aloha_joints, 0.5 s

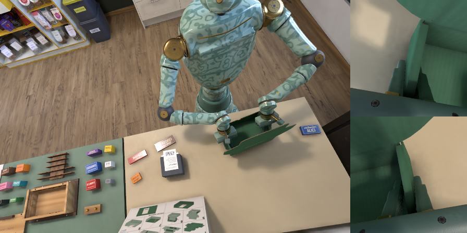R joints 53 34 -77 104 53 -89 97, 493 -134 35, 50 2 -87, 1 -100 -2, 18. L joints 67 28 -96 99 59 -85 109, 489 105 22, 46 1 -89, 1 -100 0, 13. Torso joints 395. Base. Camera 687 -324 1061, -43 -3 -90, 32 93 -19
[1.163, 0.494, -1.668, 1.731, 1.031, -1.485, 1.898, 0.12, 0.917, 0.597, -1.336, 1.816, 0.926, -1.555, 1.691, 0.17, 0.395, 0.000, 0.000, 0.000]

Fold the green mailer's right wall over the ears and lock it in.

[1.144, 0.485, -1.679, 1.714, 0.977, -1.476, 1.919, 0.12, 0.912, 0.594, -1.346, 1.792, 0.921, -1.550, 1.674, 0.04, 0.394, 0.000, 0.000, 0.000]
